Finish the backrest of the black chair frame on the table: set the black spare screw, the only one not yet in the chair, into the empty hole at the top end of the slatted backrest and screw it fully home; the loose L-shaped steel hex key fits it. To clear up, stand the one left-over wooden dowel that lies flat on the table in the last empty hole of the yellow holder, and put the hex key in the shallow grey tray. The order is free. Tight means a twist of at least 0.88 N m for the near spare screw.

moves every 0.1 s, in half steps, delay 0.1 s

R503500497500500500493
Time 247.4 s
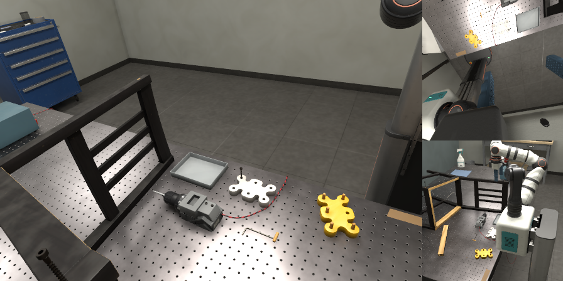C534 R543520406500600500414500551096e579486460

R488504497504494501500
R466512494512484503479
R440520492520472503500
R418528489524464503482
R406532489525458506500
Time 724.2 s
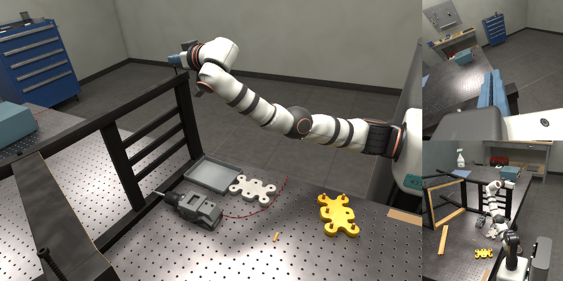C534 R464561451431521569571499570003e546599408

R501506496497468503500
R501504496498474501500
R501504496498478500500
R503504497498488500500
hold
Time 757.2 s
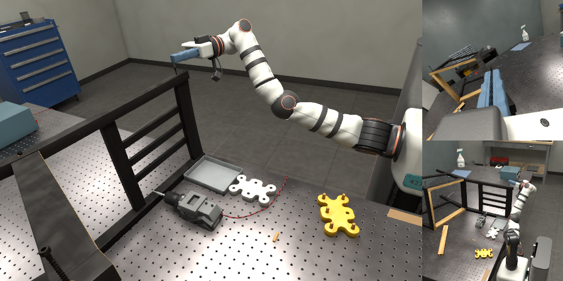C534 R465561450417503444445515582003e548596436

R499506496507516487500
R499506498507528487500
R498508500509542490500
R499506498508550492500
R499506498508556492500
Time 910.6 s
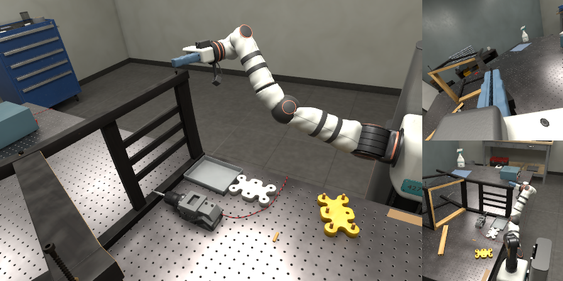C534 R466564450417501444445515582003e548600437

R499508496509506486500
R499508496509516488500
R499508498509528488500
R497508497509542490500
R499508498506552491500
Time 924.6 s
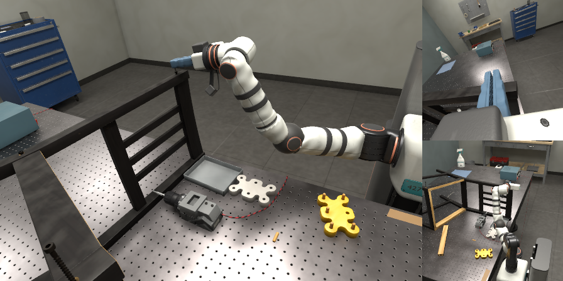C534 R465564451413519545546503589003e543611411

R499492498497490497500
R499492498491454502500
R499494496488418509500
R501496496491406514500
R507494497491410514500
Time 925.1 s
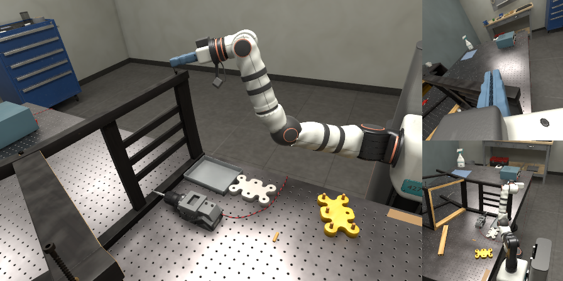C534 R464564450402517496497511599003e543609422

R511494498490424516500
R511494498487446520500
R506496499485462521500
R504500501485466519500
R505500503485464519500
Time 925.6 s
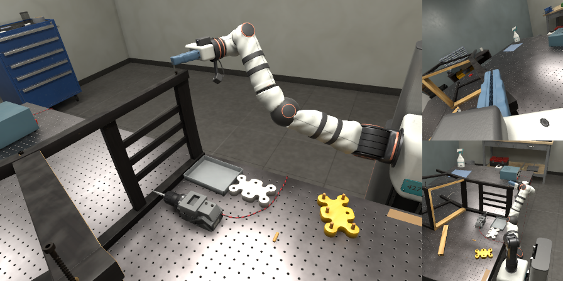C534 R465563451416497446447516583003e547603436

R508500502488474516500
R507504497496492507500
R503506495502502500500
R504502493
hold
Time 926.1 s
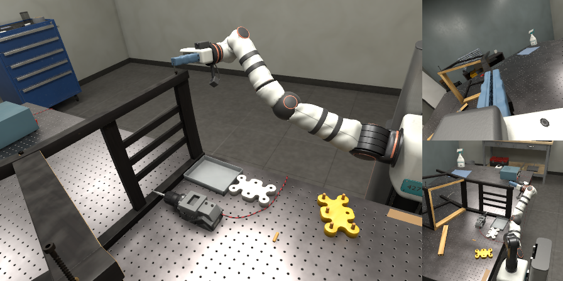C534 R466563451422489438437515576003e548602440

hold
hold
R500504498500502500500
R503504497500506500500
R503504497500506500500
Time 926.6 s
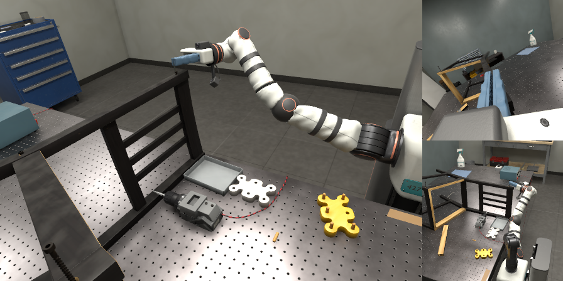C534 R466563451421489439438516577003e548603440

R505504497502504499500
R504504499503504497500
R504504499503504497500
R502504499506504493500
R501504496506504493500
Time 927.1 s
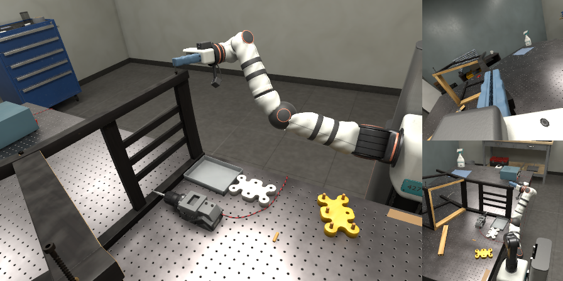C534 R466564451418493443442515580003e546608439

R503502497503502495500
hold
hold
hold
R499504498506502493500
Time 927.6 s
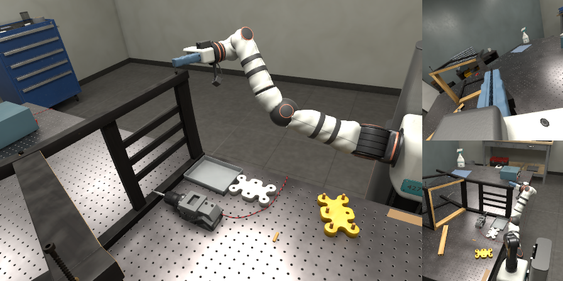C534 R466564451418495444444515581003e546606438

R497506495509502486500
R497506493511502486500
R499508496509506488500
R499508496507518487500
R497508497507530487500
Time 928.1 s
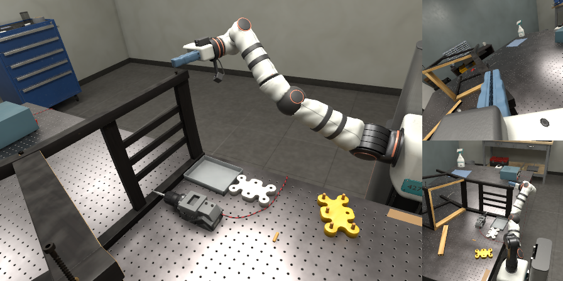C534 R466564450414508450451515586003e549598434

R497508497509540488500
R499508498509550490500
R499508498508556492500
R499508498508566492500
R498508500509578490500
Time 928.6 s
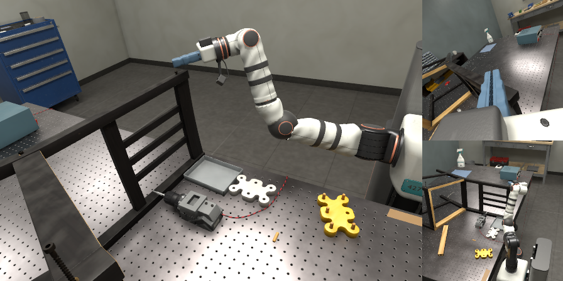C534 R465564450402516489491511599003e543610427

R498510501509586488500
R498510501509584488500
R500510500509570490500
R500510500507558489500
R500510502504554491500
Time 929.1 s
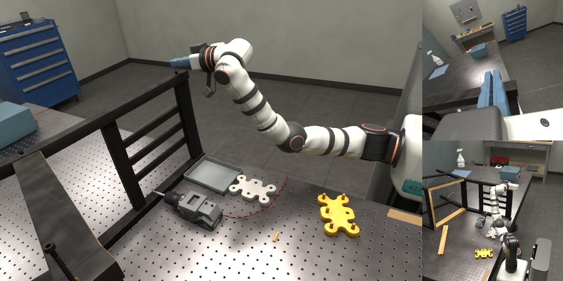C534 R465564451424520561563501578003e545607408

R500508498501538494500
R500508498499516496500
R500508498497494497500
R500508498496476499500
R500508498496468501500
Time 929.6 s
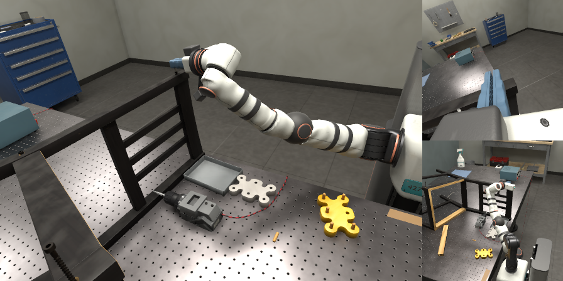C534 R465564451428521566567500574003e546604408

R500508498496468501500
R500506498496472501500
R501506496496476499500
R501506496498484500500
hold
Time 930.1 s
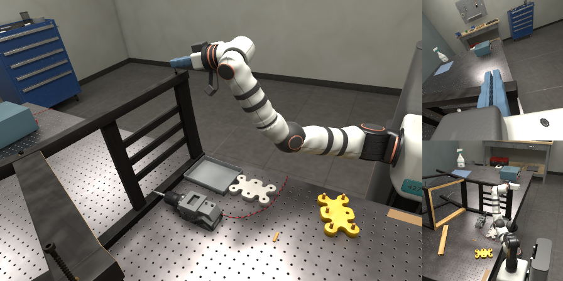C534 R465564451413520545547504588003e543611410

hold
R501504496
R501498496499498498500
R499492498497488497500
R499492498493454503500
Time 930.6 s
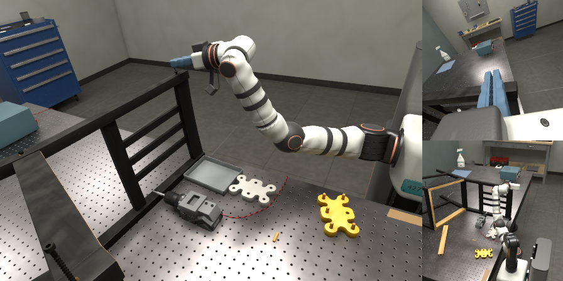C534 R465564451412521543545503589003e543610410

R499494496490418510500
R501496496489408514500
R506494499489410514500
R509494498490424516500
R511494498489448520500
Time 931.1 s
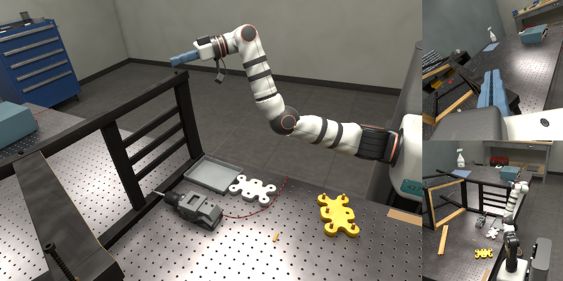C534 R465563450407511466467514594003e545603429

R508496500487462522500
R504500501485464519500
R505502503485466519500
R508500502488474516500
R504504499494490507500
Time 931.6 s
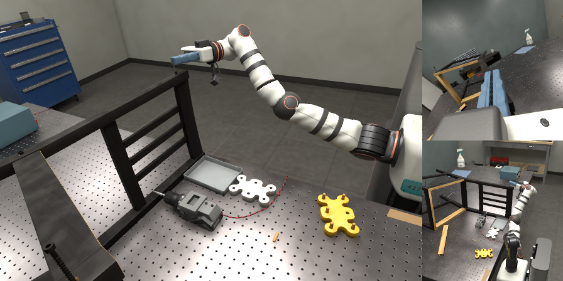C534 R466563451421491439439515577003e548601438

R505504495500502500500
hold
hold
hold
hold
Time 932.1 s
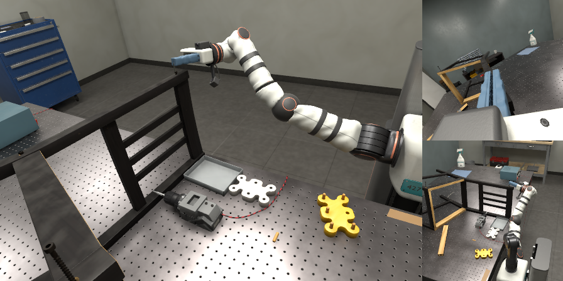C534 R466563451422489438437516576003e548603440

hold
R503502497500502500500
R505502495500504500500
R505502497502504500500
R505502497502504499500
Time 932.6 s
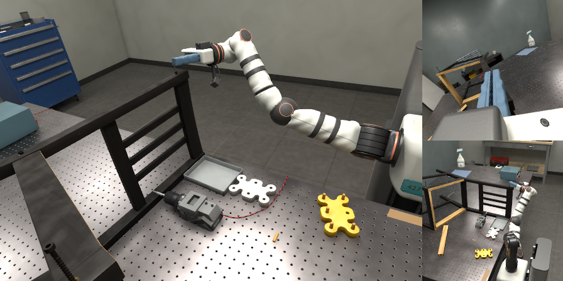C534 R466563451420489440439515578003e546607439

R505502497502504499500
R505502497503504497500
R503504497504504493500
R501504496506504493500
R503500497
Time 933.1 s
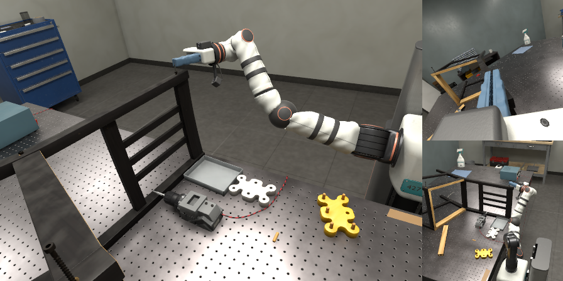C534 R466564451418494443443515581003e546608439

R503500497502500499500
hold
hold
R501504496504502493500
R499506494508502485500
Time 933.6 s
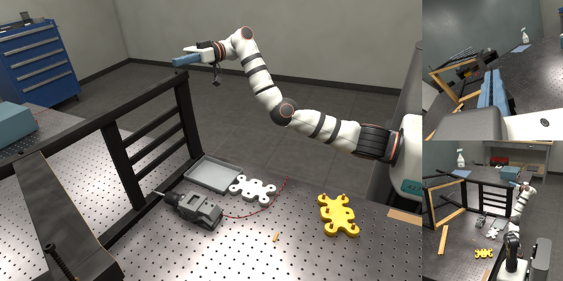C534 R466564451417496444444515581003e546605437

R497506493509502486500
R499506494509506488500
R499508496509516488500
R497508495509528488500
R497508497509542488500
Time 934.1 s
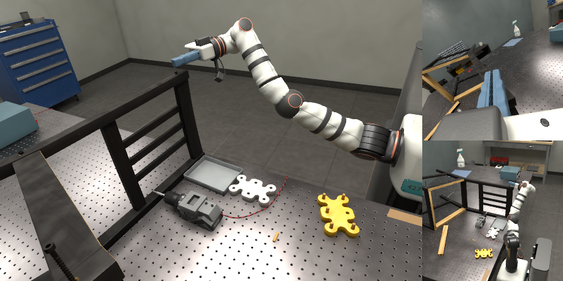C534 R465564450411510456457514589003e547600432

R497508497509552490500
R499508496508558492500
R499508498508568492500
R498510500509580490500
R498510500509586488500
